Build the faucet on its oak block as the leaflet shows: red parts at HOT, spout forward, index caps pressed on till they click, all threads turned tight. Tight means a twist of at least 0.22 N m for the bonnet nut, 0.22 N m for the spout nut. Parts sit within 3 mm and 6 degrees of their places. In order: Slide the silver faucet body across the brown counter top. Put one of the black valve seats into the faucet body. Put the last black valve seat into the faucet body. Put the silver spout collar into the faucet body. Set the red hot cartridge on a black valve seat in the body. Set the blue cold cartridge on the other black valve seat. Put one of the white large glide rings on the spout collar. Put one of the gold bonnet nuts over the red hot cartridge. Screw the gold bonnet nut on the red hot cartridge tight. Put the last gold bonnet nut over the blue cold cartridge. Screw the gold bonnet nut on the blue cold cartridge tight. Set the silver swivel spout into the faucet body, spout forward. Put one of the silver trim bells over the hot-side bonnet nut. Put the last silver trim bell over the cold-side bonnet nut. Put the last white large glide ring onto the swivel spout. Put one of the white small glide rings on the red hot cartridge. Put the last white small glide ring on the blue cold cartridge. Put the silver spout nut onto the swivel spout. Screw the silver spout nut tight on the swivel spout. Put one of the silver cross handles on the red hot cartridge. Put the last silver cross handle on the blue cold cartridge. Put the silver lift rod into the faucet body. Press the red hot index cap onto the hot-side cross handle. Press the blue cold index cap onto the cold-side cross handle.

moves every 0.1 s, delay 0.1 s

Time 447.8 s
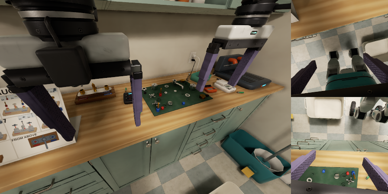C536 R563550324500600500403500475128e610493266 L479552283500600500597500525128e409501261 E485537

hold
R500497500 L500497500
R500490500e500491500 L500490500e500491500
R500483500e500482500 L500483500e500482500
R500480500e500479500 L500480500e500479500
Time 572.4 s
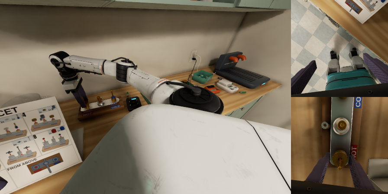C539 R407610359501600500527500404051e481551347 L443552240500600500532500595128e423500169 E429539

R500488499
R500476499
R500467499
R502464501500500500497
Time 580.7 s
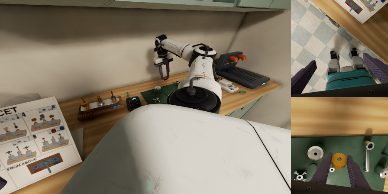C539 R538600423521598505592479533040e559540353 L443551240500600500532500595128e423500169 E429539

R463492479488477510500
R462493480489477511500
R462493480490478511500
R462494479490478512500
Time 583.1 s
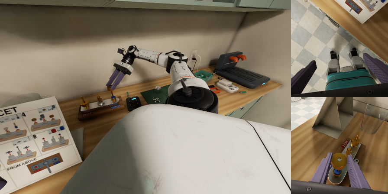C539 R445590373446561442427500569040e536548360 L443551240500600500532500595128e423500169 E429539

hold
hold
R501505501501500501500
R501510502
R501511501
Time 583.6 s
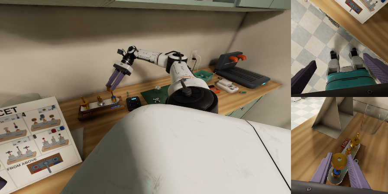C539 R445591373445561443427499569040e537548360 L443551240500600500532500595128e423500169 E429539

R500510500
R500509500
R500508500
hold
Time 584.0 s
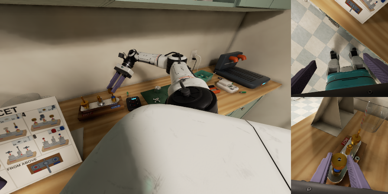C539 R445596374445561443427499569040e536549360 L443551240500600500532500595128e423500169 E429539

R500501500
hold
hold
R500508500
R500517500
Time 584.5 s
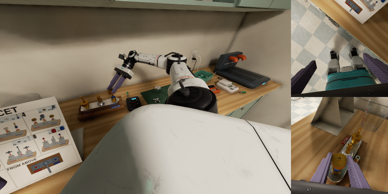C539 R445597374445561443427499569040e536549360 L443551240500600500532500595128e423500169 E429539

R500521500
R500520500
R500515500
R500510500
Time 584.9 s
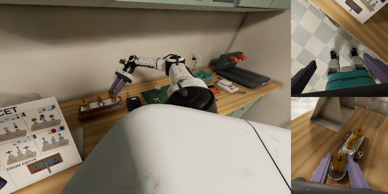C539 R445605373445561443427499569040e535551360 L443551240500600500532500595128e423500169 E429539

R500505500
hold
hold
R500502500501500500514
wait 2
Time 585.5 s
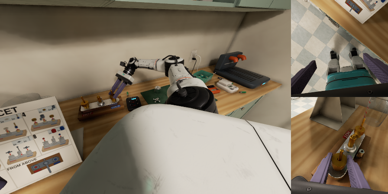C539 R445607374445561443427499569040e535552360 L443551240500600500532500595128e423500169 E429539

hold
R499501500
hold
R500500500502499500500
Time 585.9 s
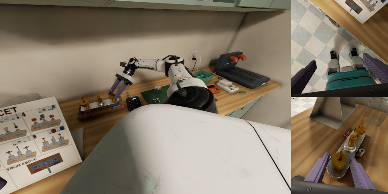C539 R445608374445562443427499569054e535552360 L443551240500600500532500595128e423500169 E429539

R500501500510494499500
R500502501520488498500
R501503501525484498500
R501503501525483497500
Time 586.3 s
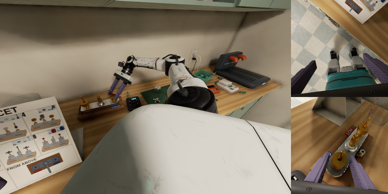C539 R445608373452571448421490561054e535551360 L443551240500600500532500595128e423500169 E429539

R501502501523482495500
R501502501522481494500
R501502501522480493500
R501501501521479492500
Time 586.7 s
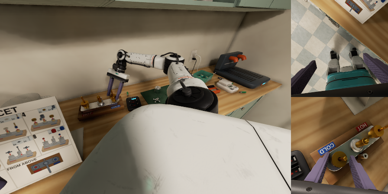C539 R446609374469589467407479530054e533549361 L443551240500600500532500595128e423500169 E429539

R502501502519479491500
R502501502518479490500
R501500502516479489500
R501500501513482490500
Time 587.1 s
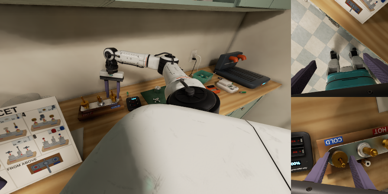C539 R447610375489599488401488493054e526550361 L443551240500600500532500595128e423500169 E429539

R501500501508490494500
hold
R500500500500499499500
hold
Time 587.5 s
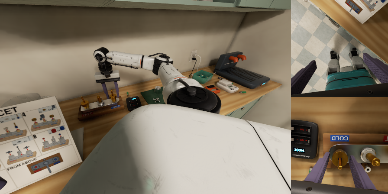C539 R447609375499600500403499476054e520550361 L443551240500600500532500595128e423500169 E429539

hold
R501500499500501500496
R501500499500498500500
R500501499500482500500
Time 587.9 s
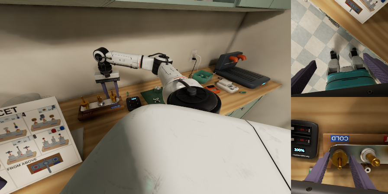C539 R447609375500600500403500475054e520550361 L443551240500600500532500595128e423500169 E429539

R500501500500467500500e502497500
R500500500500460500500
R500499500500459500500
R500500500500459500500
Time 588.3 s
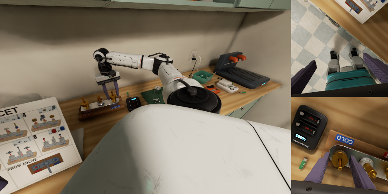C539 R447610375500600500427500432050e520550361 L443552240500600500532500595128e423500169 E429539

R499500500500462500460
R500500500500476500460
R500500500500492500490
R500500500500498500490
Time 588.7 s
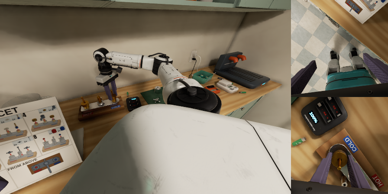C539 R447610375500600500463500407040e520550361 L443552240500600500532500595128e423500169 E429539

R500500500500499500490
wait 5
R500500500500522500500
R500500500500545500500
R500500500500553500500
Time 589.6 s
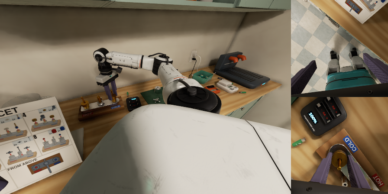C539 R447610375500600500451500413040e520550361 L443552240500600500532500595128e423500169 E429539

R500500500500554500500
R500500500500554500500
R500500500500554500500e502498500
R500500500500554500500
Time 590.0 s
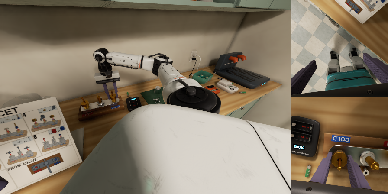C539 R447610375500600500403500476040e520551361 L443552240500600500532500595128e423500169 E429539

R500500500500554500500
R501500500500555500500
R501500500500555500500
R501500500500554500500
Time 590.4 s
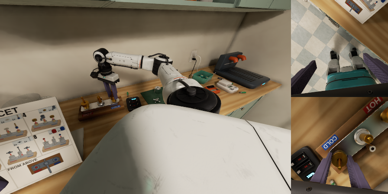C539 R447610375500600500417500556040e520551361 L443552240500600500532500595128e423500169 E429539

R501500500500554500500
R501500500500554500500
R501500500500554500500e501496501
R501499500500554500500
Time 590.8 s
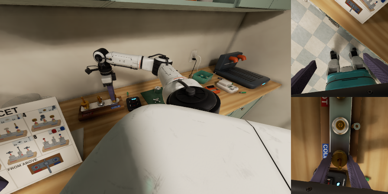C539 R447610375500600500495500600040e520550361 L443552240500600500532500595128e423501169 E429539

R501499500500554500500
R501499500500554501500
R501499500500555500500
R501499500500555500500
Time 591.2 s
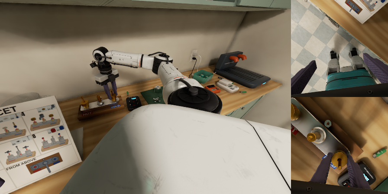C539 R447609375500600500562500579040e521549361 L443551240500600500532500595128e423500169 E429539

R501499500500554500500
R501499500499554500500
R501499500499554500500
R500499500500554500500
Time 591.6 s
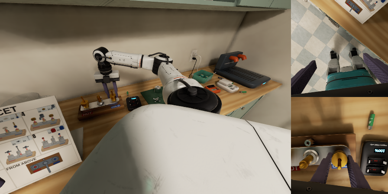C539 R447609375500600500600500507040e520550361 L443551240500600500532500595128e423500169 E429539

R500499500500554500500
R500499500500554500500
R500499500500555500500
R500499500500555500500
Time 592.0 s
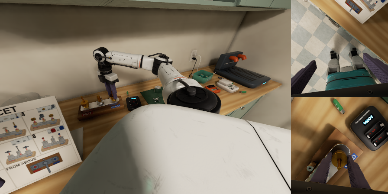C539 R447609375500600500566500425040e520551361 L443551240500600500532500595128e423500169 E429539

R500499500500550500510e501497500
R500499500500531500500
R500499500500511500500
hold
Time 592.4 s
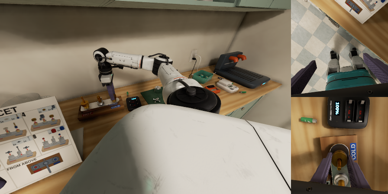C539 R447610375500600500514500401040e520551361 L443551240500600500532500595128e423500169 E429539

hold
hold
R500500500500477500500
R500500500500454500500
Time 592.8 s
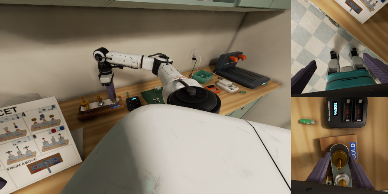C539 R447609375500600500526500403050e520551361 L443551240500600500532500595128e423500169 E429539

R500500500500446500500
R500500500500446500500
R500500500500446500500
R500500500501445500500
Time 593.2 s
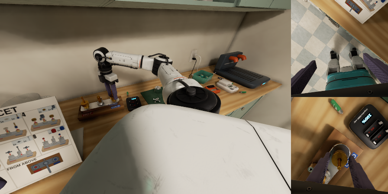C539 R447609375500600500588500453050e520551361 L443551240500600500532500595128e423500169 E429539

R500500500501445500500
R500500500500446500500
R500501500500446500500
R500501500500446500500
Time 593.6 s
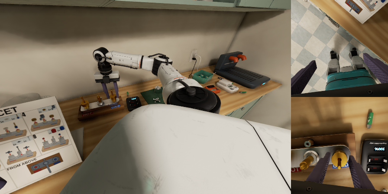C539 R447610375500600500594500534050e520551361 L443551240500600500532500595128e423500169 E429539

R501500500500446500500e503497500
R500500500500446500500
R500500500500446500500
R500500500500446500500
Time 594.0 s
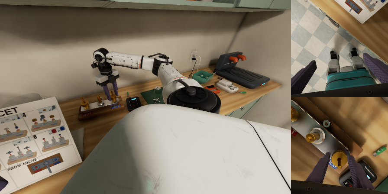C539 R447610375500600500539500592050e520551361 L443552240500600500532500595128e423500169 E429539

R500499500500446500500
R500500500500446500500
R500500500500446500500
R500500500500446500500
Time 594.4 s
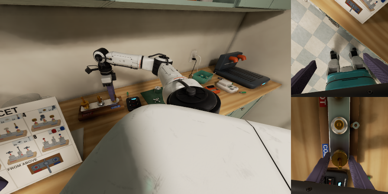C539 R447610375500600500459500591050e520551361 L443552240500600500532500595128e423500169 E429539

R500500500500446500500
R500500500500445500500
R500500500500445500500e501495501
R500500500500446500500
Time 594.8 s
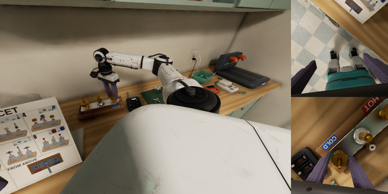C539 R447610375500600500408500540050e520551361 L443552240500600500532500595128e423500169 E429539

R500499500500446500500
R500500500500446500500
R500500500500446500500
R500500500500446500500
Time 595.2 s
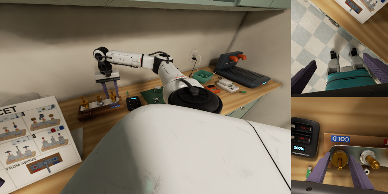C539 R447609375499600500413499451050e521549361 L443551240500600500532500595128e423500169 E429539

R500500500500446500500
R500500500500450500460
R500500500501469500460
R500500500501489500460
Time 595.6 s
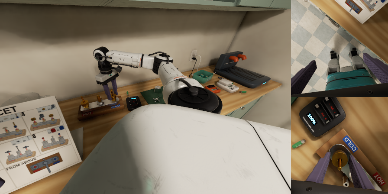C539 R447609375500600499461499408050e521549361 L443551240500600500532500595128e423500169 E429539

R500500500
R500500500500500500460
R500500500500500500490
R500500500500500500490
R500500500500500500490
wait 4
R500500500500523500500
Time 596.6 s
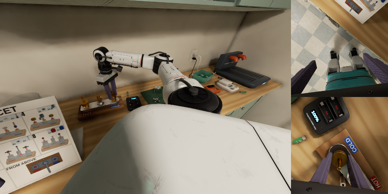C539 R447609375500600500465500406040e521549361 L443551240500600500532500595128e423500169 E429539

R500500500499546500500
R500500500499554500500
R500500500500554500500
R500500501500554500500
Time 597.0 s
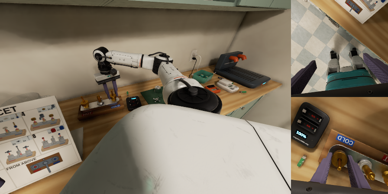C539 R447609375500600500415500447040e520549361 L443551240500600500532500595128e423500169 E429539

R500500501499555500500e500497500
R500500501500555500500
R500500501500554500500
R501500501500554500500
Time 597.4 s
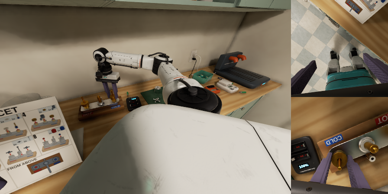C539 R447610375500600500404500527040e520550361 L443552240500600500532500595128e423500169 E429539

R501500501500555500500
R501500501500555500500
R501500501500554500500
R501500500500554500500
